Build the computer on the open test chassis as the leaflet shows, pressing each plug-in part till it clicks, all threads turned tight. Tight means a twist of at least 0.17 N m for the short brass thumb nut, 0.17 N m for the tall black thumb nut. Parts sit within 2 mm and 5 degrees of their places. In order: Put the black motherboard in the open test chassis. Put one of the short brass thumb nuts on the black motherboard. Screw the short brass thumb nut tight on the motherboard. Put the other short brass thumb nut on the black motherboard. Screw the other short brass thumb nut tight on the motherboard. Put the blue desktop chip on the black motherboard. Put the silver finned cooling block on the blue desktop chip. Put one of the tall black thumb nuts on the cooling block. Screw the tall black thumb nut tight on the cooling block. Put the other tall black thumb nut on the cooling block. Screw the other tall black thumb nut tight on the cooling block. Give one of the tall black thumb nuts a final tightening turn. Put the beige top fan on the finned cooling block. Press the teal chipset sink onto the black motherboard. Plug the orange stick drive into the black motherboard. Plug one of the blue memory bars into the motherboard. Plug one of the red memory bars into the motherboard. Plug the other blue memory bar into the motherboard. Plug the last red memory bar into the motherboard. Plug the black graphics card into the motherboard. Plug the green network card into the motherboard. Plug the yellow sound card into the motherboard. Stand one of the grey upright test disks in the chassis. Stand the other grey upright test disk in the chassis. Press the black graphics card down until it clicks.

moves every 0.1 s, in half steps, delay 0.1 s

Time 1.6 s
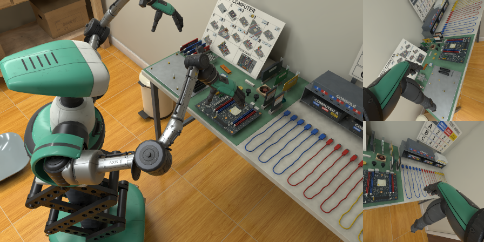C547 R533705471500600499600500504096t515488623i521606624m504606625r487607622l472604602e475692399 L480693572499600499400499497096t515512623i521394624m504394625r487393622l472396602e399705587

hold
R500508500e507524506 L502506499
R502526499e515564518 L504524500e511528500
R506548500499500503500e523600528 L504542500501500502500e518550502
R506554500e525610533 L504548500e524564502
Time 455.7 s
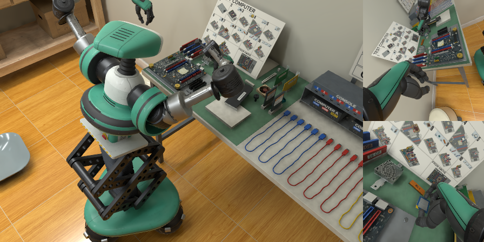C547 R541760582499600499577501564020t517522607i517570608m506544563r490541557l478541551e536688484 L448728646501600499406501534013t515467625i524439626m507439626r490459566l479461559e362683605

R391484518e471470543
R383496518r500502499e468474552
R384498520499500498500e464474558
R387500519e461476560
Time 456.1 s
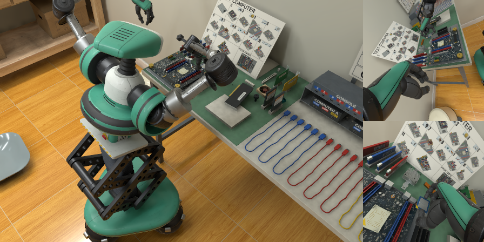C547 R515758586501600499577500564020t517522607i517570608m506545562r490543556l478542551e530682494 L448728646501600499406501534013t515467625i524439626m507439626r490459566l479461559e362684605

R391498518e460480558
R408506516e464486552
R433520510e478502545
R462528506e497520533
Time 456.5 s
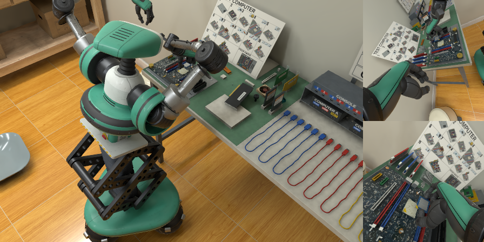C547 R499760589501600499577500564020t517522607i517570608m506545562r490543556l478542551e522680505 L448728646501600499406501534013t515467625i524439626m507439626r490459566l479461559e362683605

R484526502e512526519
R497518499e512520508
hold
hold
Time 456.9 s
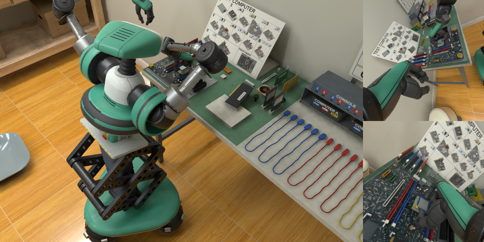C547 R498763589501600499577500564020t517522607i517570608m506545562r490543556l478542551e524683508 L448728646501600499406501534013t515467625i524439626m507439626r490459566l479461559e363684605

R500498500
hold
hold
R500502500503500503500
R501506502511500507500
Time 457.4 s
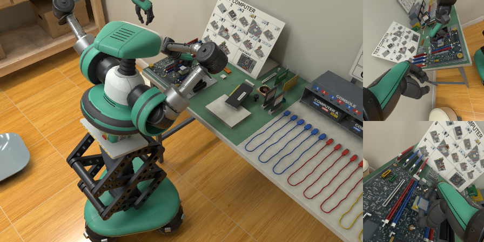C547 R498763589500600499577500564020t517522607i517570608m506545562r490543556l478542551e524684508 L448728646501600499406501534013t515467625i524439626m507439626r490459566l479461559e362684605

R501510502514500508500
R502510499511500507500
R502510499508500503500
R500510500
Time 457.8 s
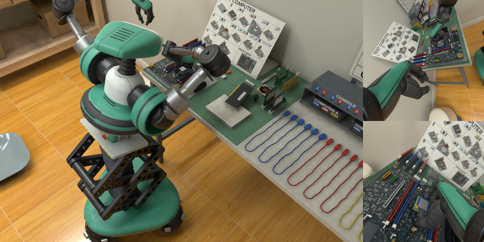C547 R498766590496600508577498564020t517522607i517570608m506545562r490543556l478542551e527685505 L448728646501600499406501534013t515467625i524439626m507439626r490459566l479461559e362684605

R500508500
hold
R499502498
R499502498
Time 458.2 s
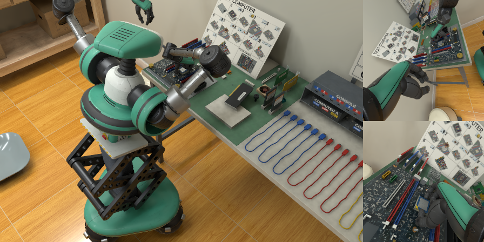C547 R498767590496600508577498564020t517522607i517570608m506545562r490543556l478542551e527686506 L448728646501600499406501534013t515467625i524439626m507439626r490459566l479461559e362684605

R500502500
R500502500
R500502500
R498502501
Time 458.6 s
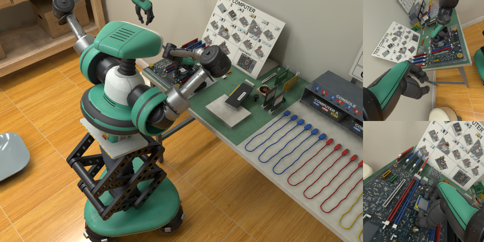C547 R498767590496600508577498564020t517522607i517570608m506545562r490543556l478542551e528686506 L448728646501600499406501534013t515467625i524439626m507439626r490459566l479461559e363684605

R498502501
R500502500
R499504498
hold
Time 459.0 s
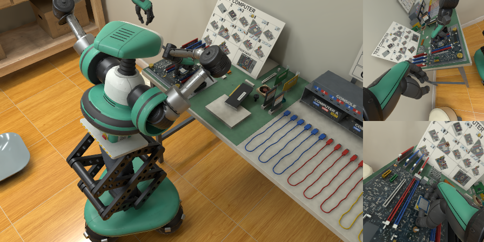C547 R498768590496600508577498564020t517522607i517570608m506545562r490543556l478542551e528686506 L448728646501600499406501534013t515467625i524439626m507439626r490459566l479461559e362684605

R500502500
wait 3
R501502497
R503500497
hold
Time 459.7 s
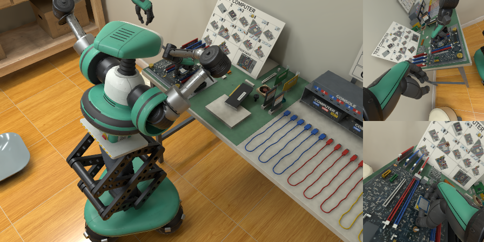C547 R498768590496600508577498564020t517522607i517570608m506545562r490543556l478542551e528686506 L448728646501600499406501534013t515467625i524439626m507439626r490459566l479461559e362684605

R501500502
R495502504
R493500505
hold
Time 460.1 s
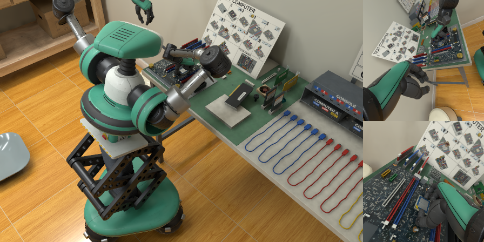C547 R498768590496600508577498564020t516522607i517570608m506545562r490543556l478542551e528687506 L448728646501600499406501534013t515467625i524439626m507439626r490459566l479461559e363684605

R496502501
R499502498
hold
hold
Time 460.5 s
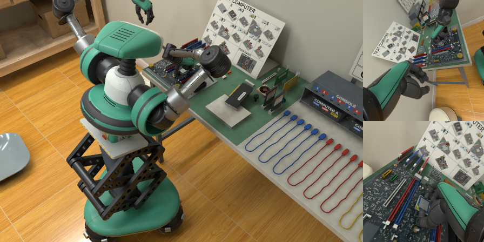C547 R498768590496600508577498564020t516522607i517570608m506545562r490543556l478542551e528687506 L448728646501600499406501534013t515467625i524439626m507439626r490459566l479461559e362684605

R500500500
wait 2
Rt500502500i500496499
Rt500500499i500499500
Rt500499500i500501500
Rt500498500i500502500
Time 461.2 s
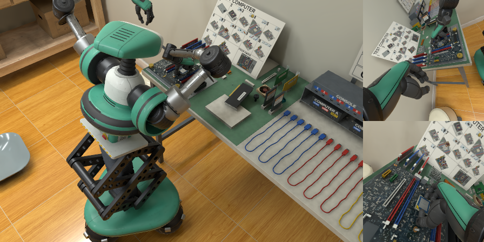C547 R498768590495600508577498564021t516522607i517570608m506545562r490543556l478542551e528687506 L448728646501600499406501534013t515467625i524439626m507439626r490459566l479461559e362684605

Rt500497500i500503500
Rt499496500i500504500
Rt499495501i500505500m500499504r500498504l501498502
Rt499495500m500499506r500499503l501497503
